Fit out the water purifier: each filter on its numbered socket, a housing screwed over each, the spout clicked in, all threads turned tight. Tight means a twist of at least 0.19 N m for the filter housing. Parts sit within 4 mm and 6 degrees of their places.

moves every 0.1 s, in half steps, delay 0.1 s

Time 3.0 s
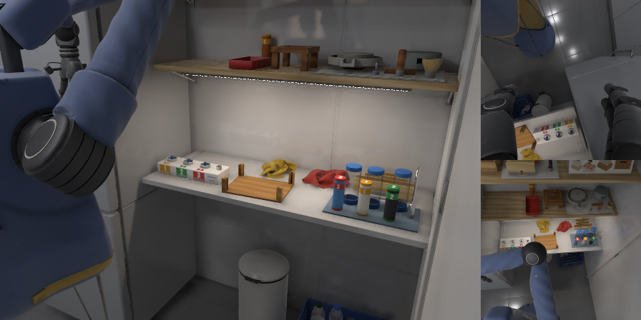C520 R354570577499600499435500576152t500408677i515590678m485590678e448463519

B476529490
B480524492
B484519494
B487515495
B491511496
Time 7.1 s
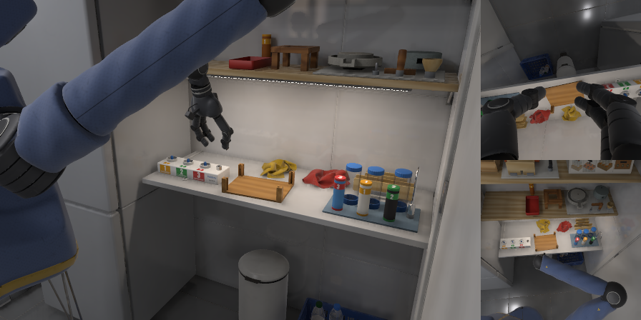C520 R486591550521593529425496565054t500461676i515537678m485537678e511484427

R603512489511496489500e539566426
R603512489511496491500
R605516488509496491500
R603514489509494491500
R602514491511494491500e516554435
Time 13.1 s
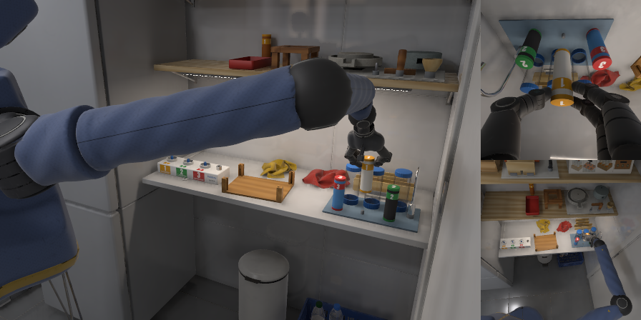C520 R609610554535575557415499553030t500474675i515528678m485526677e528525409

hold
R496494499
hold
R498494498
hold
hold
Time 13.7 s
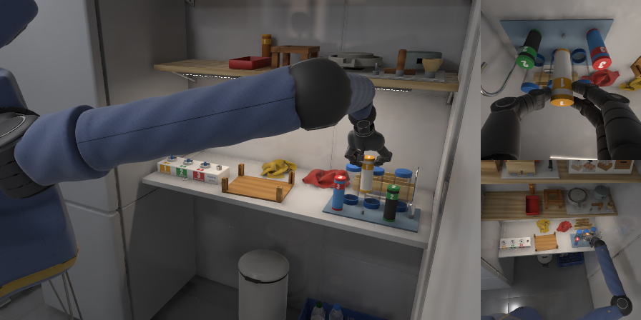C520 R609609554535575557415500553030t500474675i515528678m485526677e528525408

hold
R484466504
R469438508t500535483i500468487
R444424519500496500500e490466499
R425430530500494500500
R415440541498492500500
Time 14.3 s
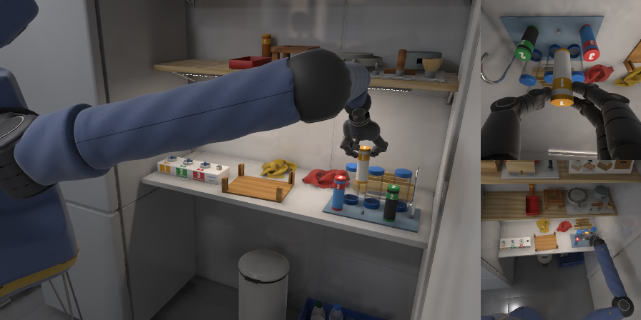C520 R601597557534574558414499551030t500474675i515528677m485526677e526518407

R409454546498490500500
R407466548498490500500e495478521
R404472551500490502500e495478525
R400476553500488502500e498484529
R402484551498488500500e498488533
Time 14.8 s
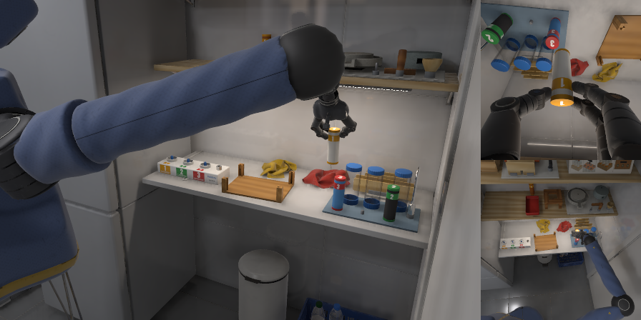C520 R576587570528575560410499543030t500474675i515528677m485526677e524511413

R404488553498490500500e499488536
R404490553498490502500e499490536
R402492553500490502500e497490541
R402494553500490500500e497492543
R402496553498490500500e496490549
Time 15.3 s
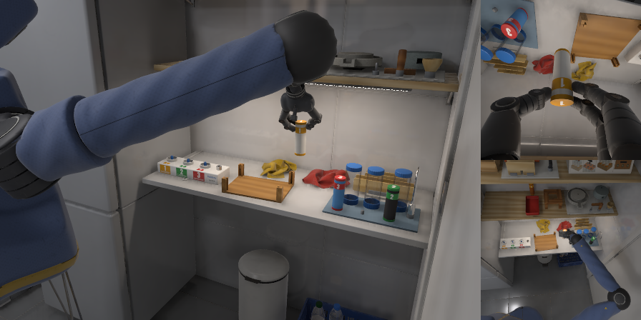C520 R550585584522575562406499535030t500474675i515528677m485526677e523506424

R402500553498490502500e497492553
R402502555500490502500e495494553
R404502555500490502500e493494555
R402504555500490500500e492496562
R404504553500490500500e492498562
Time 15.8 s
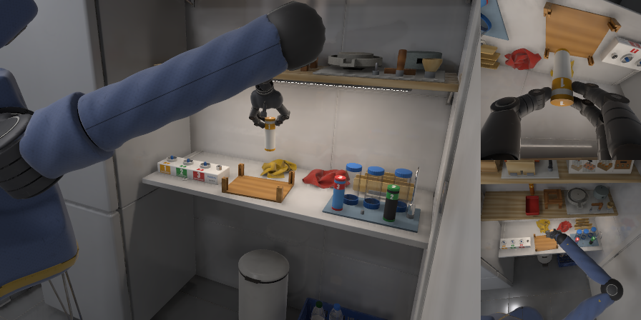C520 R523586600516576563403499526030t500474675i515528677m485526677e520502440

R404506555500490502500e490500564
R406508554500490502500e488500566
R404510555498490500500
R402510555500492500500
R402512555500492500500i500467486e481504573
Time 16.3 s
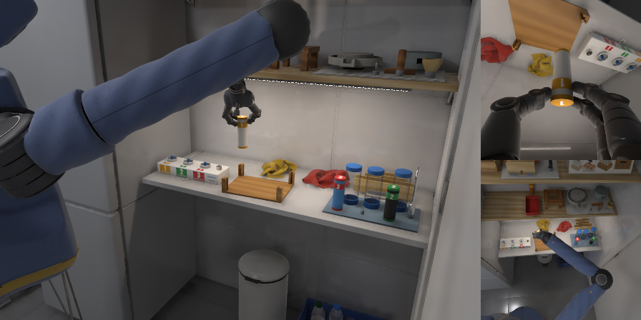C520 R497589615510577563402499517030t500474675i515528677m485526677e516501459

R404512555500492500500e475502576
R406514554500492500500e473504576
R406516554500492502500e473508576
R406516554500494502500
R408516554500494500500
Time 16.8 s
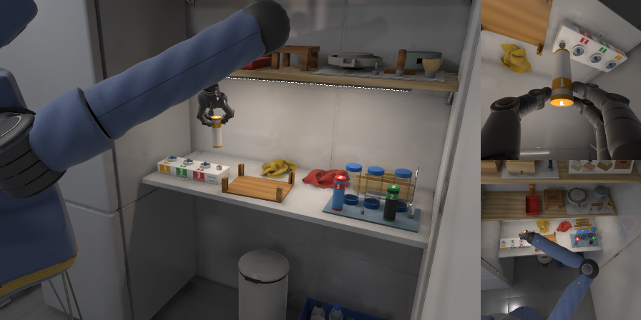C520 R471593631505577563401498511030t500474675i515528677m485526677e508500480

R404518557500492500500e462512580
R404518557500494500500e458510580
R406520554500496500500e458516578
R408522554500496500500e456520578
R410522556502496500500e453520577
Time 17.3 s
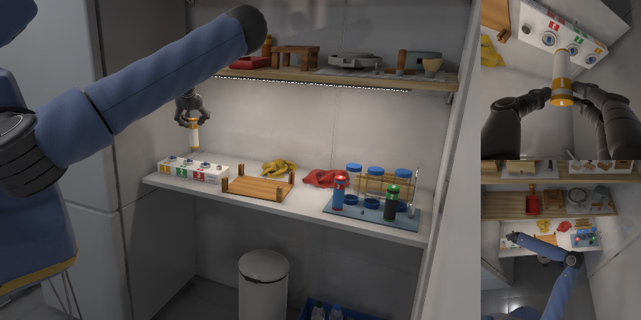C520 R446599646502578563400498505030t500474675i515528677m485526677e495503503

R412520554502496500500e451520573
R429518541e457520560
R449512529
R472504514
R490500503
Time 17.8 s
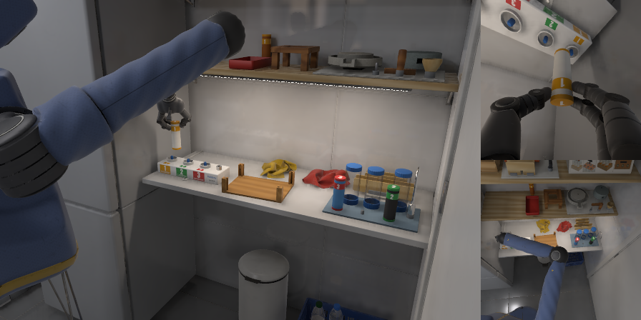C520 R427605658500577563400498503030t500474675i515528677m485526677e485506516

hold
hold
hold
hold
R498500500
hold
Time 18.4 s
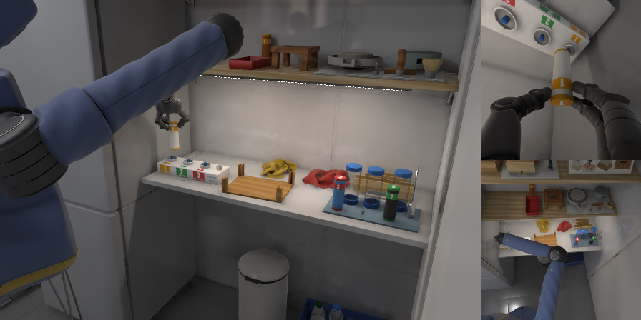C520 R427605658500577564400498503030t500474675i515528677m485526677e485506516

R500500498
hold
hold
hold
R486512514
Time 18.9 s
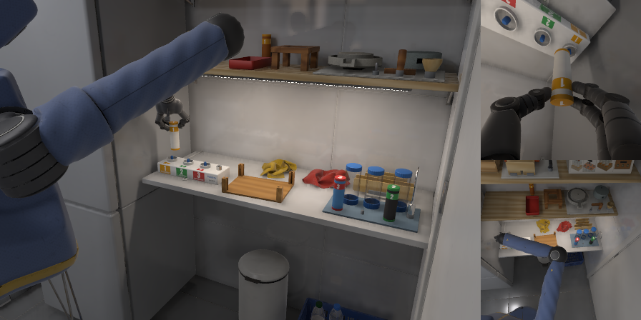C520 R427605658500577564400498503030t500474675i515528677m485526677e486507516

R476526529500502500500
R472534534
R474532530e480528533
R482526516500500502500e489522522
R493518505
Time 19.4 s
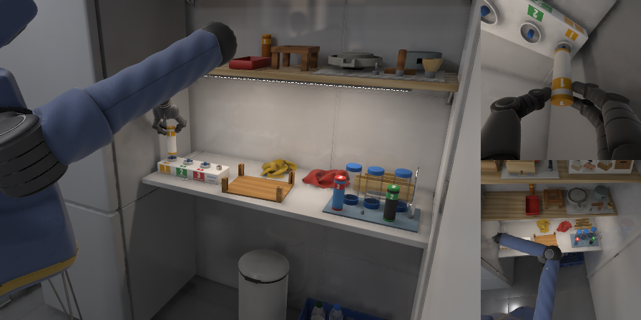C520 R422614665500577563400497504030t500474675i515528677m485526677e480513524

R498518500
R498524498t500535484
R498528498
R498528500
R498516500
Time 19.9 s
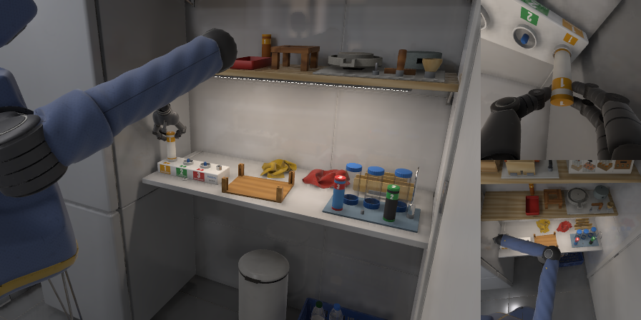C520 R422621665500577563400497504030t500474675i515528677m485526677e481518526

hold
hold
hold
Rt500527489i500474490m500478492
R498498498500502500500t500509497i500491497m500492498
Rt500499500i500501500m500501500
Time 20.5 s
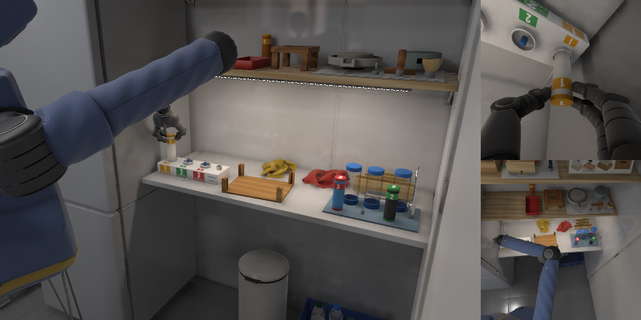C520 R422621665500577564400496505031t500473675i515528677m485526677e481518526

R496496499500502498500t500498500i500502500m500502500
R494486485t500498500i500503500m500503500
R496474466500502500500t500497500i500504500m500504500e510478483
R511462444500506500500t500491500i500507500m500509500e523466463
R529458426500510500500t500492501e536464449
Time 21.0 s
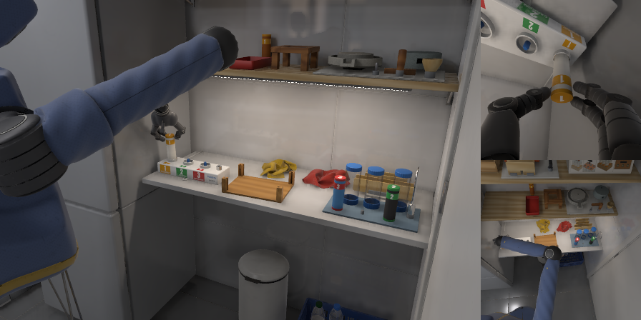C520 R422616658503577564400497508042t500468676i515533678m485532677e483512522

R548464419500510500500t500494501m500506501e544468438
R564472419500512498500t500497501i500502501e550476433
R571480424500514498500i500502500e548482433
R576482430500514500500i500501500e546482432
R578486432498514500500t500499500e544486432
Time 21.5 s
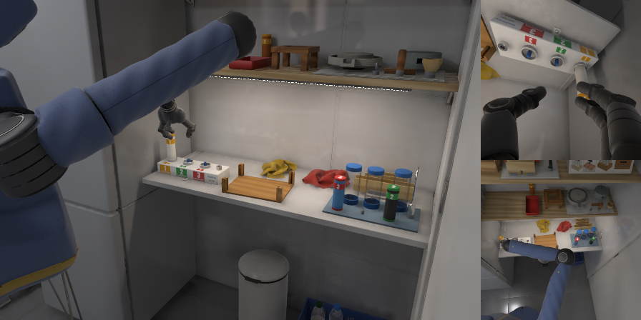C520 R440609637510576564402497519054t500461677i515538678m485538678e496504503

R578488433498512498500e544492432
R578488435498512498500e542494432
R581490437500514498500e539496430
R581492439500514498500e537498431
R583494441500514498500e537502429
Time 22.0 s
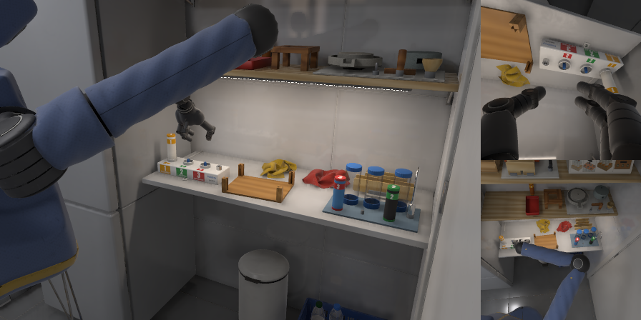C520 R463607619519576562405498531055t500461677i515538678m485538678e507502483

R585494443500514500500e533502429
R585496443498514500500e533506429
R586496445498512498500e531508429
R586498447500512498500e527510430
R586498447500514498500e526512432
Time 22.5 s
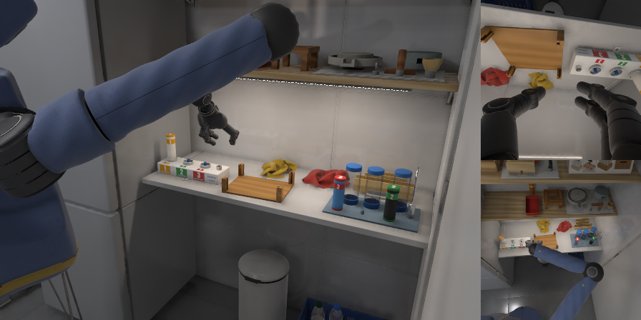C520 R488606603526576559409498542055t500461677i515538678m485538678e515503463

R586498447500514498500e525514430
R588498448500512498500e523516430
R590500448500512498500e521516431
R586500451500512500500e518516435
R588500450500512498500e518520437
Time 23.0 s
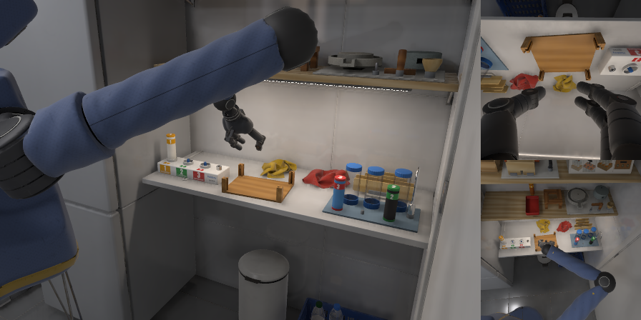C520 R513607588533576556415499553055t500461677i515538678m485538678e521506444

R591500452500514498500e516522439
R589502452500514498500e513520444
R589504452500512498500e513522442
R591502452500512498500e511522442
R591502452500512500500e509522444
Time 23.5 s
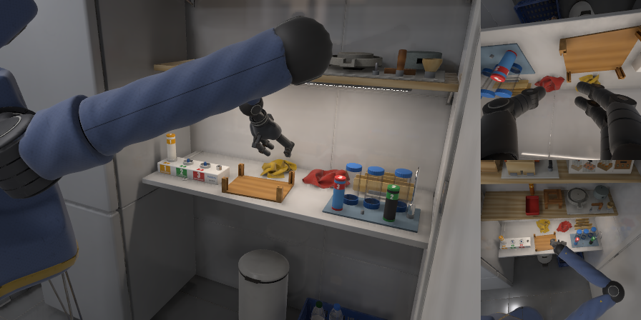C520 R539608574540576552422500562055t500461677i515538678m485538678e524510427

R591502454500510500500e508522449
R591504454500510498500e508524453
R591506454502512498500e507526459
R589506456502512498500e505522461
R589506456500510498500
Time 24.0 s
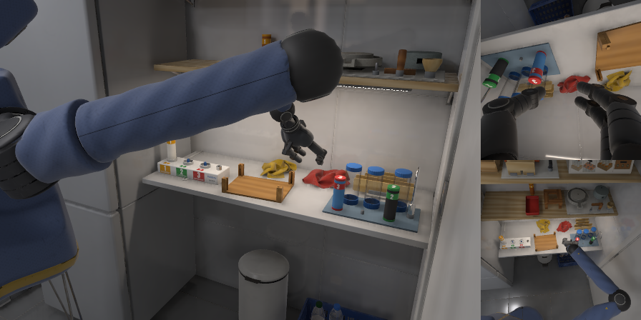C520 R568611560546575547429499570055t500461677i515538678m485538678e526515415

R591506454500510498500
R591508456500510498500e504524471
R591508456500508498500e503520477
R591508458500508498500e503520479
R593510456500508498500e506526485
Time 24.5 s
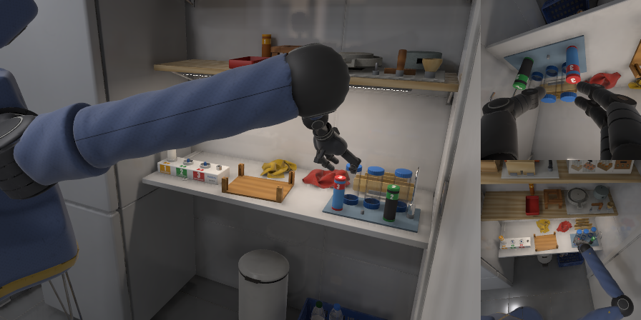C520 R592614549550575543434500575055t500461677i515538678m485538678e526521407

R589512458502508498500e506528487
R592514460502506498500e505524491
R588514464500504498500
R569510473500504498500
R546508480
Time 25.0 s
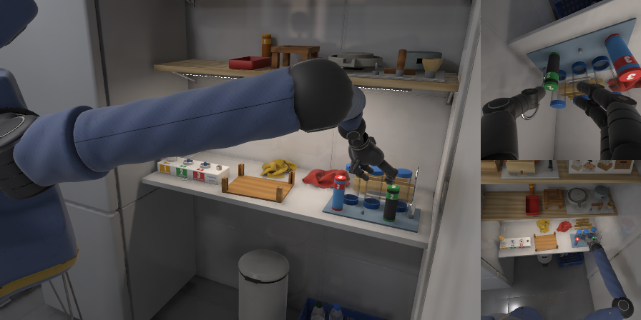C520 R616619538552575541438500578055t500461677i515538678m485538678e528526406

R523502489
hold
hold
hold
hold
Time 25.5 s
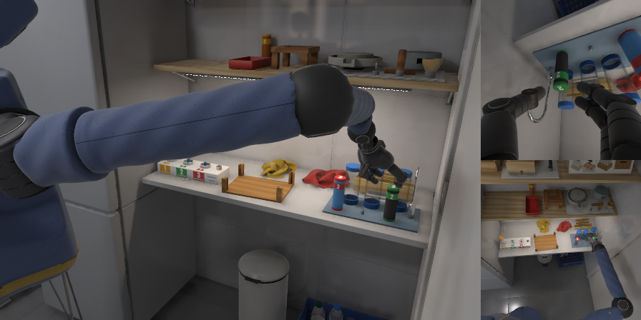C520 R620619537553574541438500579055t500461677i515538678m485538678e528527405

hold
R496496502
hold
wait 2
R511516511
R527534519500498500500
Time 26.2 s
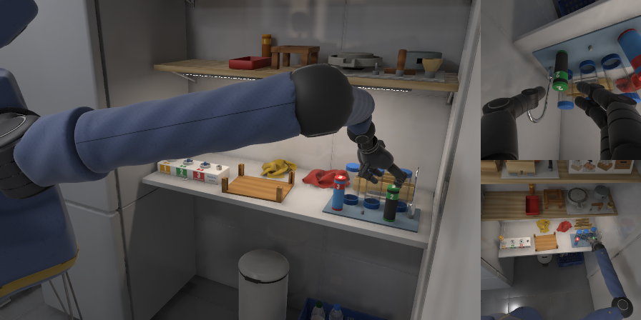C520 R620619537553574541438500579055t500461677i515538678m485538678e528528407

R533544524502496500500e512528543
R529538522502496500500
R523530519500496500500
R516520516t500504500i500496500m500495500
R507510507t500512500i500488500m500488500
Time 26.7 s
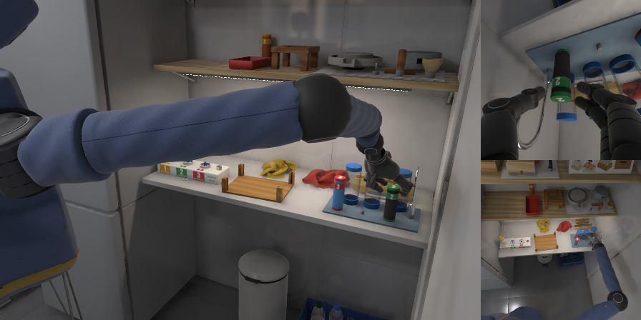C520 R628631543551575543436500577055t500461677i515538678m485538678e530533416

Rt500512500m500488500
Rt500501500i500499500m500499500
R496496501500502498500t500510497i500492498m500492498
Rt500524491i500481494m500482494
R496496501500502500500t500538482i500469489m500469488
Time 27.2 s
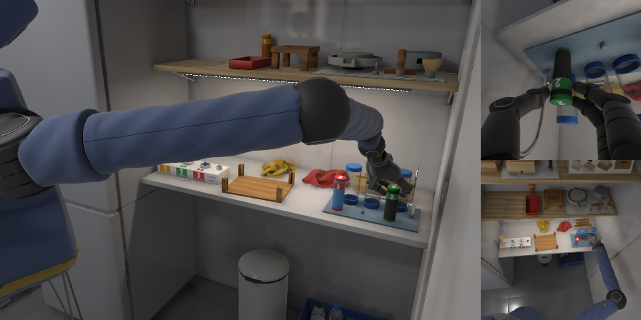C520 R629632544552574542436500577033t500472676i515528678m485527678e530534417

Rt500538481i500469488m500470488
R498496500500502500500t500533485i500472490m500474490
Rt500527489i500476492m500478492
R496494501500502500500t500524490i500478493m500481493
R496480501
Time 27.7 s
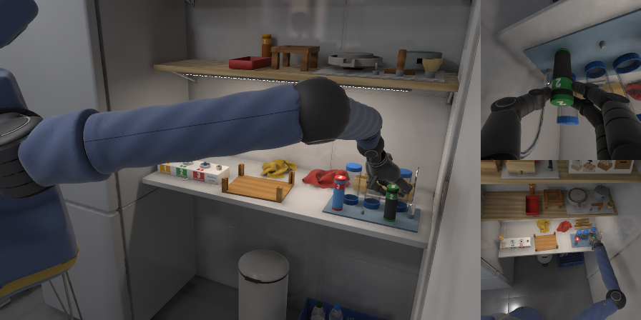C520 R629632544552575542438500578030t500473675i515528677m485525677e530534417

R496462501
R496450501
R498448500t500526490i500477493m500479493
R498466500t500530487i500474491m500477491e499492506
Rt500533485i500471489m500474490e499496508
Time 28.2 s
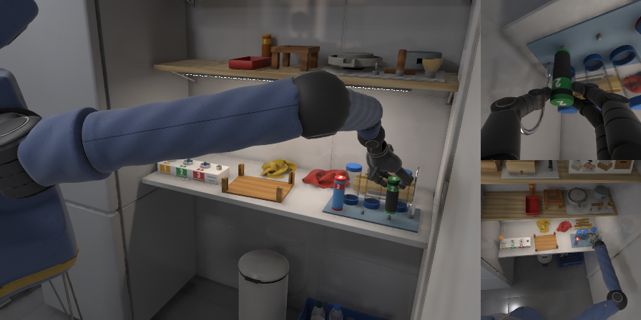C520 R629622544552575542438500578030t500473675i515528678m485525677e530530416

Rt500534484m500473489
hold
R492494499t500533485m500474490
R467486494
R436478492
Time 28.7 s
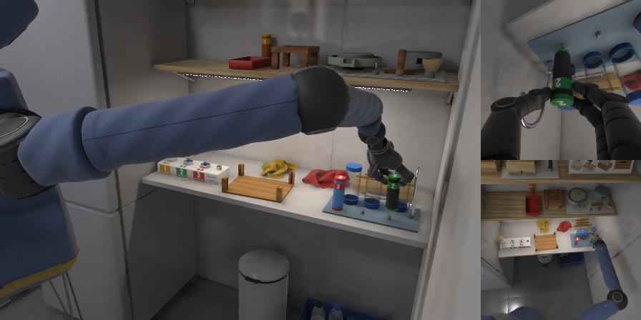C520 R628622544552575541438500578030t500474675i515528678m485525677e529528414

R412474491500498498500
R401472497500496500500t500532485i500472489e493486463
R398472505500494502500e492480473
R395474514500492502500e493484481
R394478520498492502500e495486489
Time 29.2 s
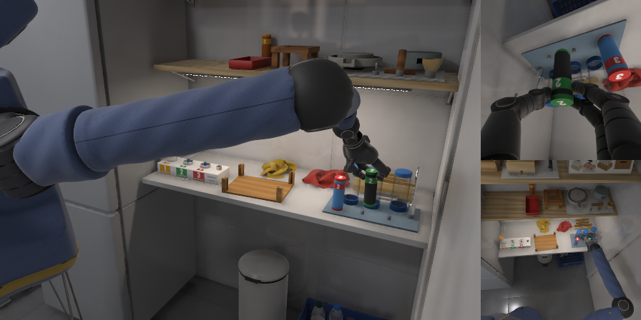C520 R604615543551574544436500576030t500474675i515528678m485525677e527523404

R396476523498490500500e496486497
R397478531498488500500e497486504
R398482535498488502500e498488512
R398482541500488502500e498486518
R403484543500486502500e499486522
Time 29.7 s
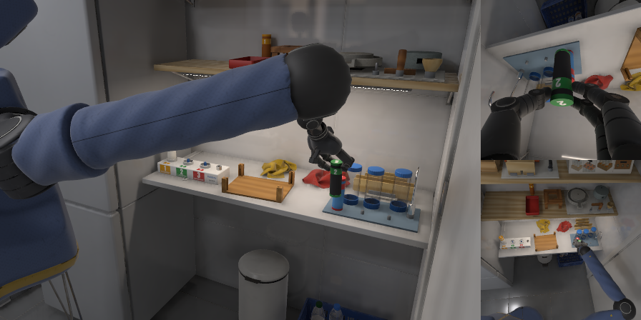C520 R576611551547575548428500570030t500474675i515528678m485525677e525518405

R401484547498486502500e500486530
R405484548498486502500e501488536
R406486554498484502500e501490538
R408488554498484502500e499490542
R408488556500484500500e498488547
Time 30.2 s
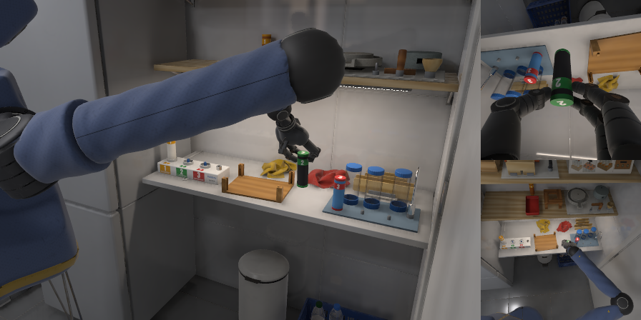C520 R550608565539576552420500560030t500474675i515528678m485525677e525513416

R411488558500484500500e498488551
R413490560500484502500e499492555
R411494562500484502500e497494559
R413494564500484502500e494494563
R415492563498484502500e494496563
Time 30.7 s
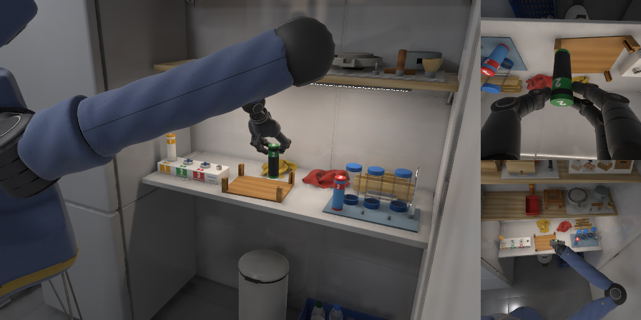C520 R526606582530576557412499547030t500474675i515528678m485525677e523508432

R417492563498484500500e494498563
R416494565500484500500e492498564
R416496567500484502500e489500568
R418498569500484502500e487502570
R418498569500484500500e487502568
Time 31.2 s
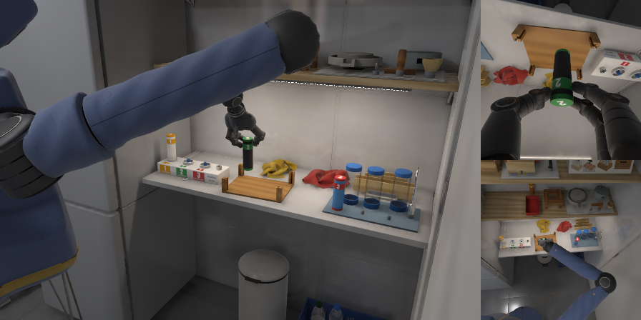C520 R503605600521577560406499534030t500474675i515528678m485525677e520506452

R420496569500484500500e485504571
R420496569500486500500e481504571
R420498569500486502500e479506571
R420500569500486502500e477510574
R420500569500486500500e475510574
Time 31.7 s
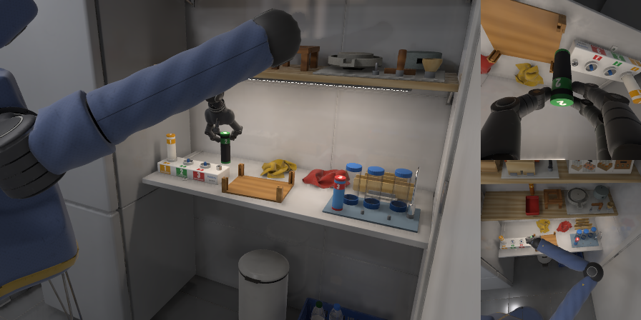C520 R481606620511578562402498520030t500474675i515528678m485525677e513506473

R420502571500486500500e471512574
R420500571500488500500e469512575
R418502571500488500500e465512575
R418502569502490500500e463512573
R418506565500492502500e461518574
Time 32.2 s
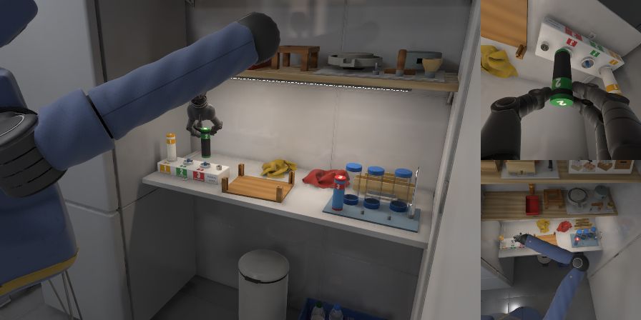C520 R459607640504578562400498508030t500474675i515528678m485525677e503507495

R421504559500494502500e460514568
R433504545502496500500e465512555
R451502530e475512540
R474500513e488508520
hold
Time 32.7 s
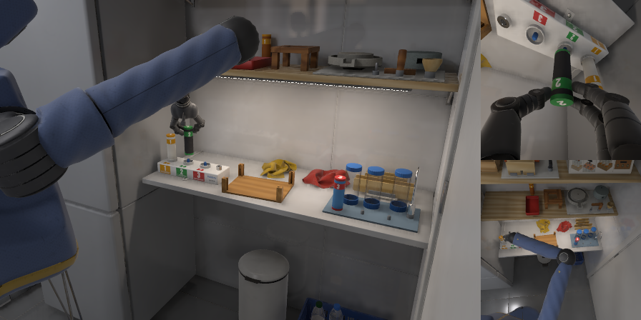C520 R442609653501578563400497504030t500474675i515528678m485525677e494509508

R498496498500498500500
hold
hold
R495516511
R496534519498502500500
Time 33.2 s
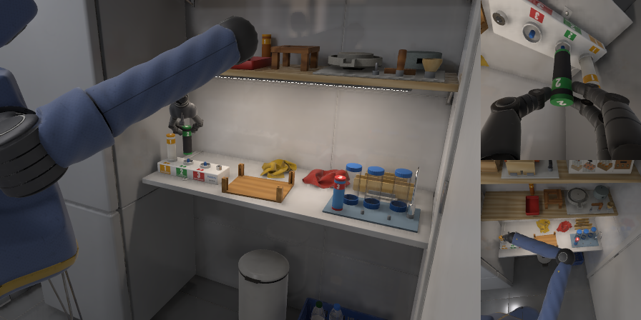C520 R442609653500578563400497504030t500474675i515528678m485525677e494510509

R496542515
R497538506500500500500
R498534500t500531486i500471489
R498530498e501520508
R498518498
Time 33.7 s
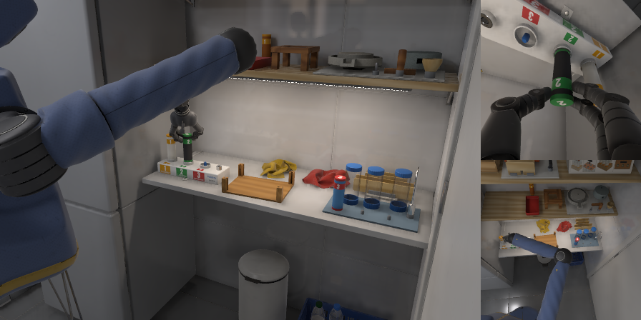C520 R442620655500578562400497504030t500474675i515527678m485525677e494516513

hold
hold
hold
Rt500524491i500478492m500481493
R496500502500502500500t500508497i500492498m500493498
Rt500499500i500501500m500501500
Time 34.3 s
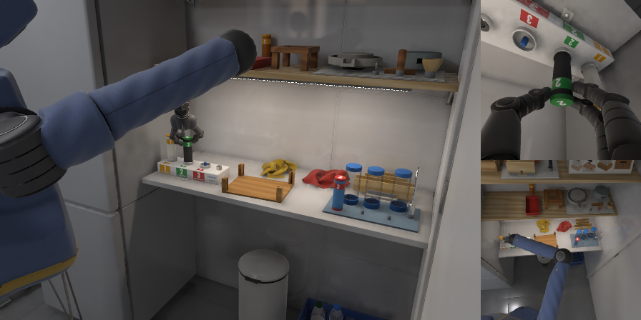C520 R442621655501578562400497505031t500473675i515528678m485525677e494517513

R496498499500502500500t500498500i500502500m500502500
R494490483t500497500i500503500m500503500
R493482465500502498500t500497500i500504500m500504500
R503470441500504498500t500491500i500508500m500510500
R516464421500508500500i500506500e531470444
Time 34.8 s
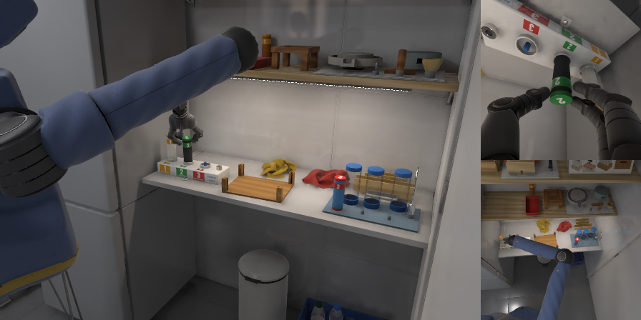C520 R442618648503578562400498507042t500467676i515533678m485531678e496513508

R535468413500510500500t500494501i500504500e537470431
R548474415500510500500e539474426
R559482422500512500500
R565482427500514498500t500499500i500501500m500501500
R569486429500512498500e537492425
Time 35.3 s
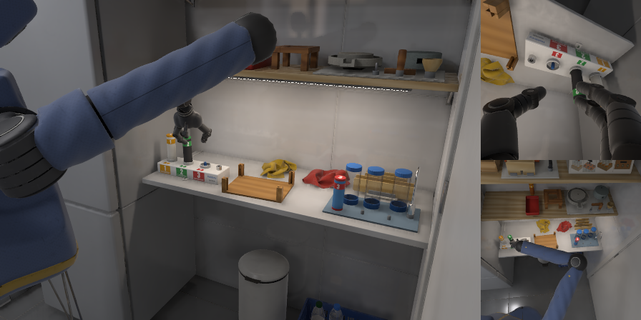C520 R456611625510577563402498518053t500461677i515537678m485537678e507506487

R572488432500512498500e533490425
R576488436500514498500e531496427
R577490438500514498500e531500425
R579494439500514500500e529504426
R581494443500514500500e527508428
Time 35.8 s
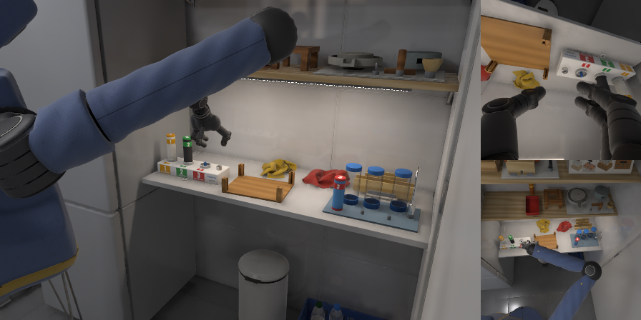C520 R479609607518577562405498530055t500460676i515538678m485538678e515504466

R582494445500512498500e525510428
R584496445500512498500e523510426
R584498447500514498500e521512429
R584498449500514498500e520516433
R586498451500512498500e519520431
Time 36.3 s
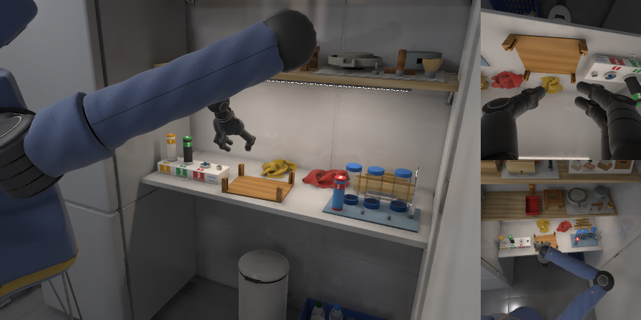C520 R503609592526576559409499541055t500460676i515538678m485538678e521507446

R588500450500512498500e517518431
R587502453500512498500e514518436
R587502455502512498500e512520438
R587504455502512500500e511524442
R589504454500512498500e509522446
